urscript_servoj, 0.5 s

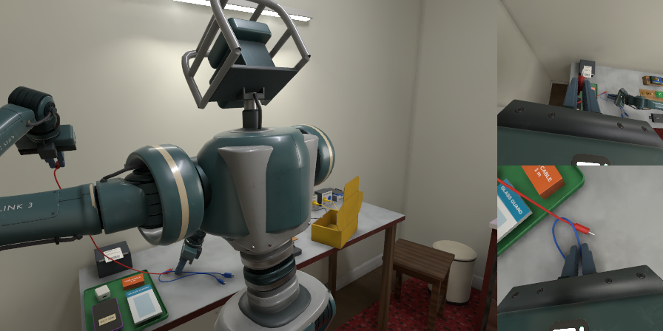R joints 58 24 -99 87 -133 41 25, 465 -2 16, 30 39 -87, 81 -59 1, 8. L joints 88 77 -52 121 -93 82 29, 454 309 493, 68 -18 -71, -27 -96 -1, 10. Torso joints 495. Base. Camera -413 413 629, 72 -65 -23, -68 -73 -4
servoj([1.0182, 0.4231, -1.7197, 1.5233, -2.3270, 0.7221, 0.4358]) # right
rq_move(235) # right
servoj([1.5435, 1.3522, -0.9062, 2.1181, -1.6245, 1.4305, 0.5026]) # left
rq_move(231) # left
set_torso([0.495])
set_base([0.000, 0.000, 0.0000])

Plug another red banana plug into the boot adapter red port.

servoj([1.0322, 0.4226, -1.7104, 1.5360, -2.3151, 0.7431, 0.4394]) # right
rq_move(254) # right
rq_move(254) # left
set_base([0.000, 0.000, 0.0001])
